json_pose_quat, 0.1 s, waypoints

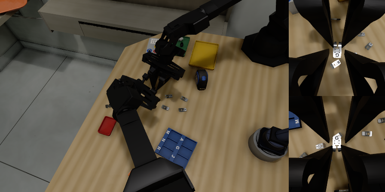R 404 -24 85, 9 39 -92, 98 -21 1, 15. L 412 5 84, -16 -60 -78, -97 26 0, 28. Camera 228 331 645, 30 -45 -84, -89 -45 -7
{"right": {"position": [0.404, -0.024, 0.085], "rotation": [0.124, -0.760, -0.617, -0.159], "gripper": 0.015}, "left": {"position": [0.412, 0.005, 0.084], "rotation": [0.262, 0.574, -0.750, 0.200], "gripper": 0.028}}

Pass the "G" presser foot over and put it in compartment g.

{"right": {"position": [0.404, -0.024, 0.084], "rotation": [0.126, -0.763, -0.613, -0.160], "gripper": 0.005}, "left": {"position": [0.413, 0.005, 0.083], "rotation": [0.255, 0.574, -0.752, 0.197]}}
